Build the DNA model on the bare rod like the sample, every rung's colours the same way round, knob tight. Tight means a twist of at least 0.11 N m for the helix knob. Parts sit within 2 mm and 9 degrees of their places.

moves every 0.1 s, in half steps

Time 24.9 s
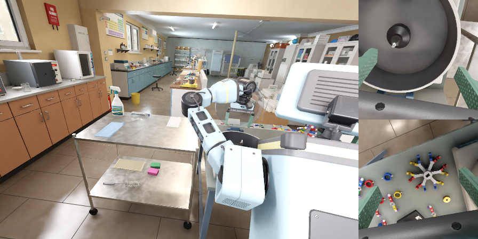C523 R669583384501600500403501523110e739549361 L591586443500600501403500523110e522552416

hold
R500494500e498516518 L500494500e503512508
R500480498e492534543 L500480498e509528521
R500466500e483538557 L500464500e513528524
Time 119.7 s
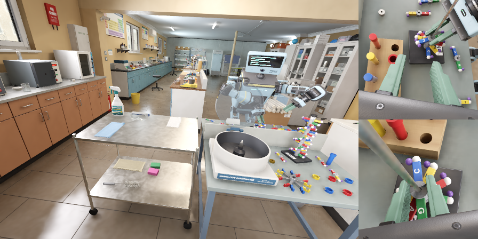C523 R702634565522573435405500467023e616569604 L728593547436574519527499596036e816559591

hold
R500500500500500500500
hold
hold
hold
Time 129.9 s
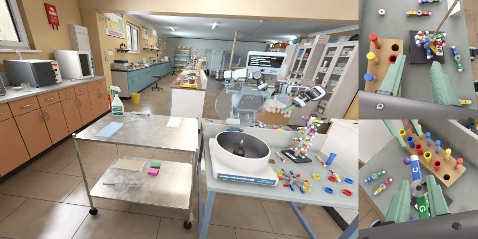C523 R702574566552574458438500422023e602540620 L728593547436574519527499596036e816559591

R500526500
R500556500
R500586498500500498500
R500602498e496540488
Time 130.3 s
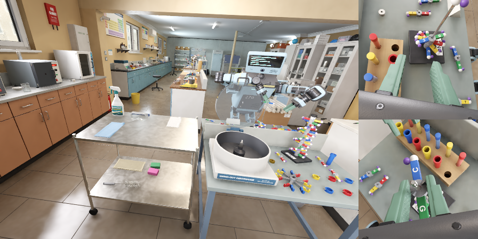C523 R702585566552574458438500422023e601545619 L728593547436574519527499596036e816559591

R500612498e494544489
R500610498500502500500e502550484
R500614498e500556484
R500610498
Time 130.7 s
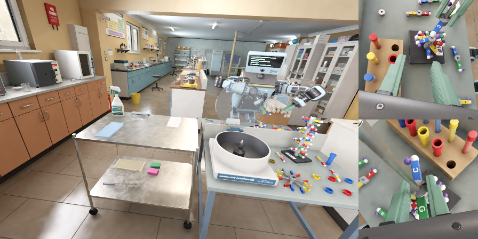C523 R702612566553574458437500422023e601555616 L728593547436574519527499596036e816559591

R498600498
R498582498
R498562498
R500544498e505524495
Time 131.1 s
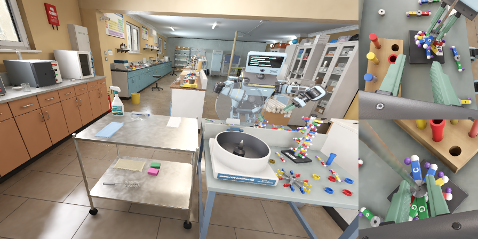C523 R702628566553574458437500422023e602568614 L728593547436574519527499596036e816559591

R500526498
R500516498
R500508498500500502500
hold
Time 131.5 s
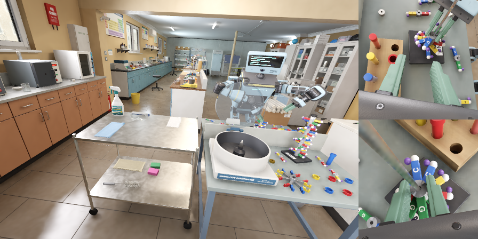C523 R702630566553574458438500422023e602569614 L728593547436574519527499596036e816559591

hold
R500500498500500500500
hold
hold
hold
R500500500
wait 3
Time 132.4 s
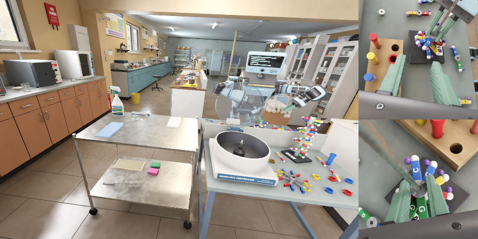C523 R702630566553574458438500422023e602569614 L728593547436574519527499596036e816559591

R500500500500500500513
hold
hold
hold
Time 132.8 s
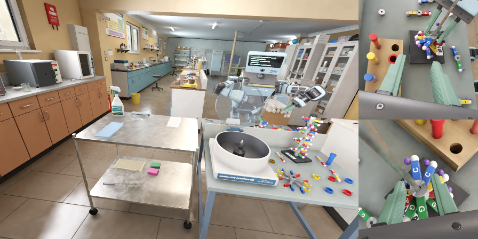C523 R702630566553574458437500422036e602569614 L728593547436574519527499596036e816559591

R498496502
R485478510502500500500
R474460518
R466456521500498500500
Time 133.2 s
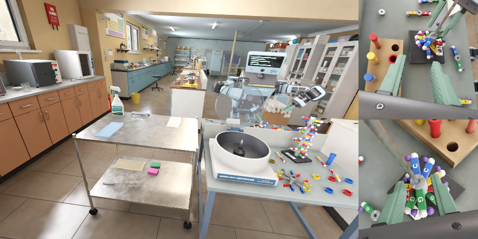C523 R698624569553574458438500422036e599566616 L728593547436574519527499596036e816559591

R461462523500494500500e463470539
R443468526500490500500e451468557
R425472528500486502500
R419474529500482502500
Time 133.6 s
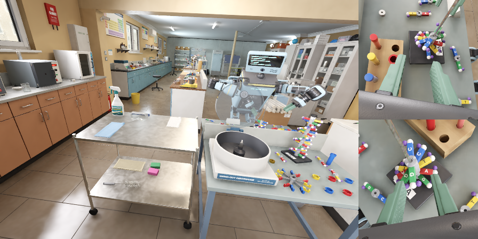C523 R687618573555574461443500418036e589560628 L728592547436574519527500596036e817558591

R419482529502480502500 L500504500500500500500
R423480525502478502500
R421482525503476504500
R419484527503472506500
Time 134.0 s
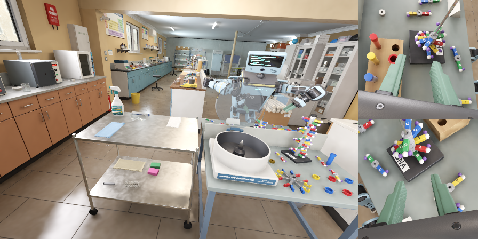C523 R667614579559576473458500409036e579561645 L728593547436574519527500596036e817559591

R415492528503468508500
R411508526501466508500
R406526525501468506500
R400544524500474500500
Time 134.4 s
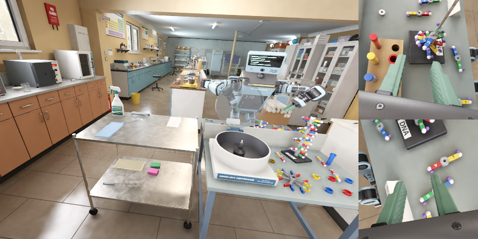C523 R648616585560579488480500402036e575565656 L728593547436574519527500596036e817559591

R398558524499482496500
R405566525499490494500
R418564521499494492500
R439558514499496494500
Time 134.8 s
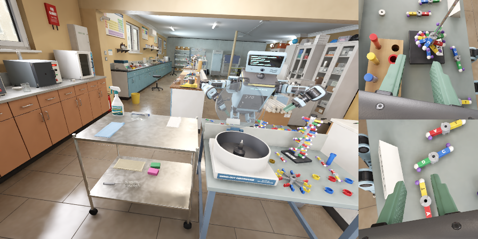C523 R628630590566575492487501401036e573570666 L728593547436574519527500596036e817559591

R461548509497498496500
R480528505
hold
hold
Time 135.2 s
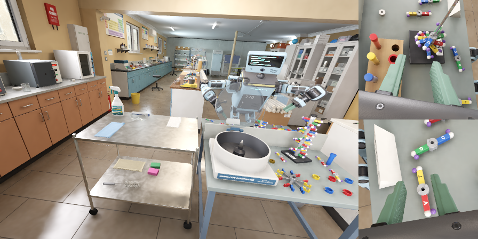C523 R625635590567574492488500401036e573571668 L728593547436574519527500596036e817559591

hold
hold
R504522499
R508544499500498500500
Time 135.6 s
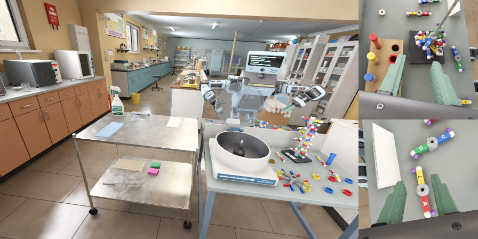C523 R625638590566574492488500401036e573571667 L728593547436574519527500596036e817559591

R510554501e501504480
R508552501
R506544499
R504538499
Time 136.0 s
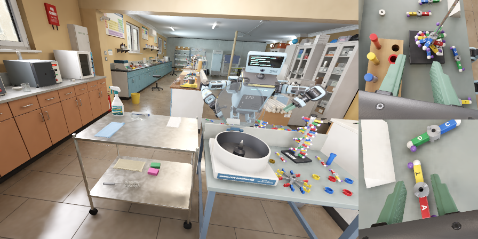C523 R627647591567574493489500401036e573573663 L728593547436574519527500596036e817559591

R502528500
R502522500
R502514500
hold
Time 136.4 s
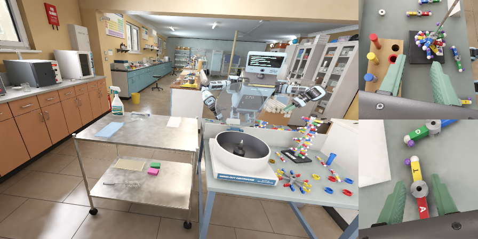C523 R627652591567574493489500401036e574574661 L728593547436574519527500596036e817559591

R500502500
hold
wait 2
R500500500500500500464
hold
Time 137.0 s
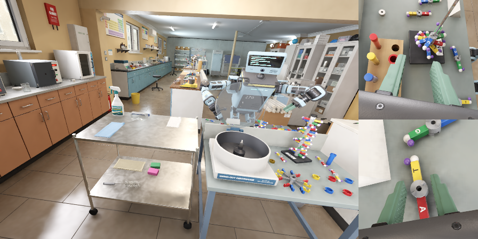C523 R627653591567574493489500401028e574574661 L728593547436574519527500596036e817559591

hold
hold
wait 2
R498486500
R496460501
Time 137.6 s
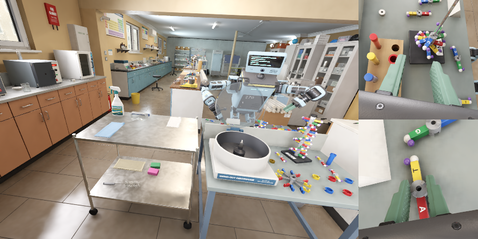C523 R627652591567574493489500401023e574574661 L728593547436574519527500596036e817559591

R500444500500498500500
R508442501
R524436499500494500500
R542420494500490500500
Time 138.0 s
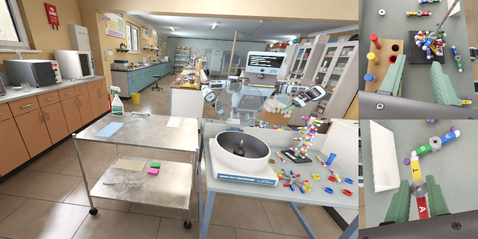C523 R628641591566574493490500401023e573572664 L728593547436574519527500596036e817559591

R558408494502488500500e503478477
R566404495502486500500e504470471
R568402495500486500500
R570402495500486500500
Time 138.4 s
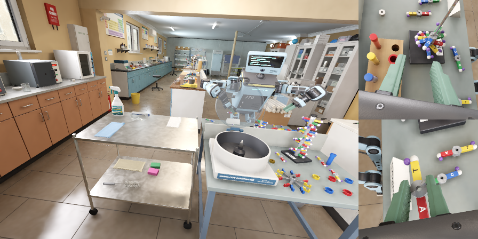C523 R641621589566575500499501400023e574566659 L728593547436574519527500596036e817559591

R570402495500486502500
R570402495500486502500
R570402495500490502500
R572402494501492504500e527452446
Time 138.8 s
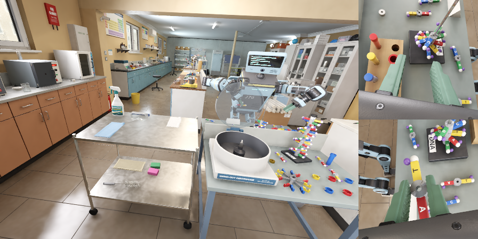C523 R655600588565576506509501400023e578559648 L728593547436574519527500596036e817559591

R578410492e533444445
R587418488498502502500
R593428483500508500500
R600434476500512498500
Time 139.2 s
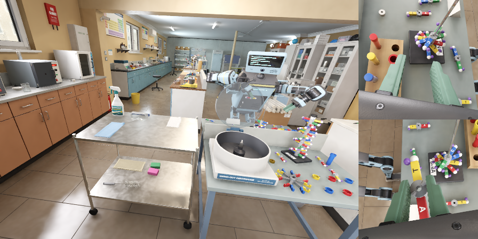C523 R676580585563578506508501400023e586548636 L728593547436574519528500596036e817559591

R601444472499514494500e554450448
R597454471499514492500
R585466472501514494500
R567482471499512496500
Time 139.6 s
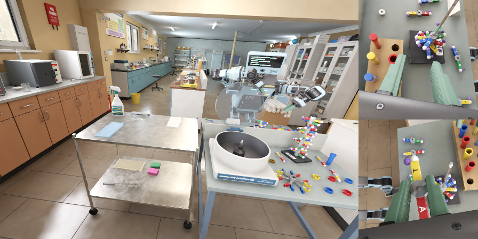C523 R694570580565576500500500400023e598539625 L728593547436574519527500596036e817559591

R543492478499508496500
hold
R502500498
R498500500
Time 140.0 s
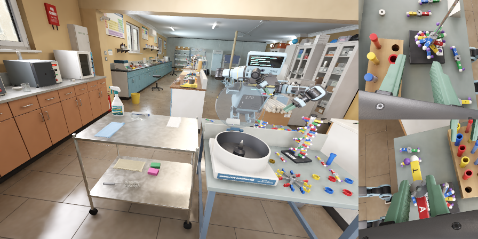C523 R702569577567574497495501400023e602537622 L728593547436574519528500596036e817559591

hold
R501500492
R501500476
R499502464
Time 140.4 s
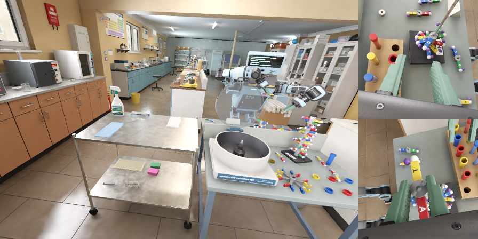C523 R702569575567574497495501400023e603538621 L728593547436574519527500596036e817559591

R501504460498498500500
R501504466e516498486
R501506476
R500506486
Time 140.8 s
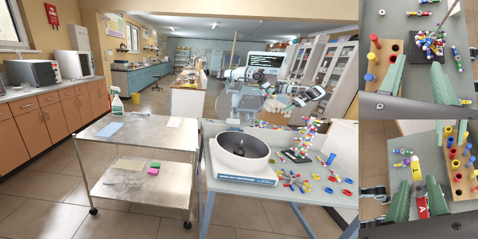C523 R702569567567574497496500400023e606538618 L728593547436574519527500596036e817559591

R499508492
R500508498
R500510500
R500512500
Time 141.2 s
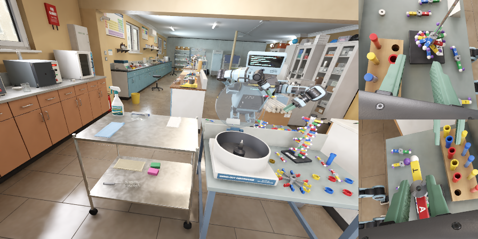C523 R702571566567574497496500400023e606539618 L728593547436574519527500596036e817559591

R500514500
R500512500
hold
hold
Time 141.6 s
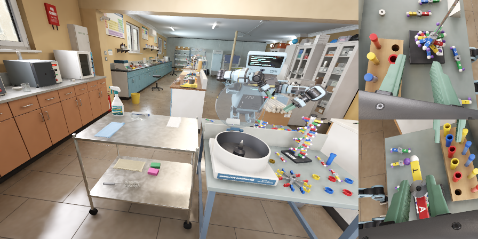C523 R702574566567574497496500400023e606540617 L728593547436574519527500596036e817559591

hold
R500528500
R498558500
R498588500
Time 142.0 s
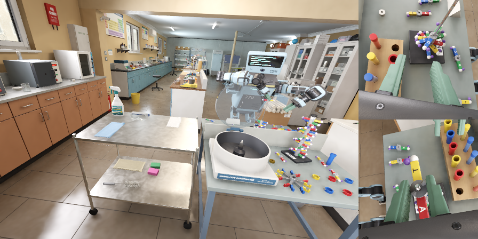C523 R702579567567574497496500400023e605543617 L728593547436574519527500596036e817559591

R498604498500502502500e493540491
R498614498e495540491
R498612498e498544488
R498612498500500500500e498550488
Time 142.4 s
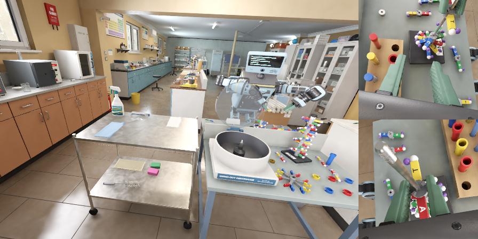C523 R702605567566575497496500400023e604552615 L728593547436574519527500596036e817559591

R497610496e500548488
R497592496
R497568496
R499548496
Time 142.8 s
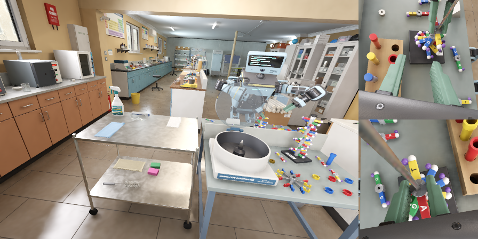C523 R702623567567575498496500400023e604561612 L728593547436574519527500596036e817559591

R499532496
R497518496
R497510496
hold
hold
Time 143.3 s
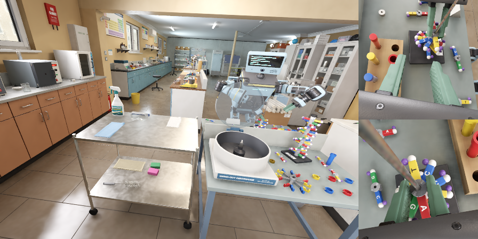C523 R702626567567575497496500400023e604564612 L728593547436574519527500596036e817559591

R500500500500500500500
hold
hold
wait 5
R500500500500500500513
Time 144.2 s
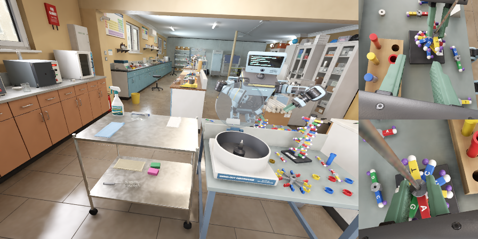C523 R702626567567575497496500400023e604564612 L728593547436574519527500596036e817559591

hold
hold
hold
R496494501
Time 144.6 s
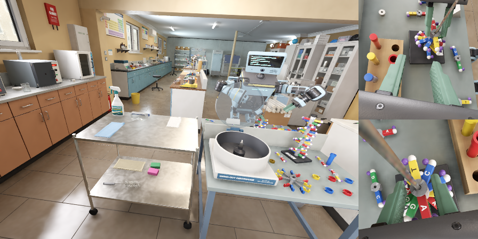C523 R702626567567575498496500400036e604564612 L728593547436574519527500596036e817559591

R482474500
R469456498500502500500
R461450495500508502500
R456452490501518504500
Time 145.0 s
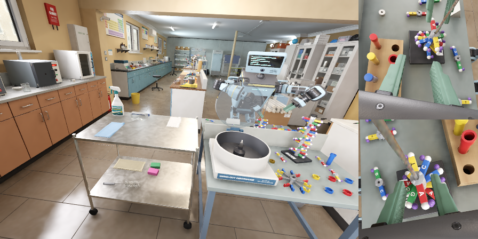C523 R695617566566575495491500400036e600560616 L728593547436574519527500596036e817559591

R447460481501534506500
R436468472503548508500
R427476468503558510500e481440539
R422484464505560509500e487442536
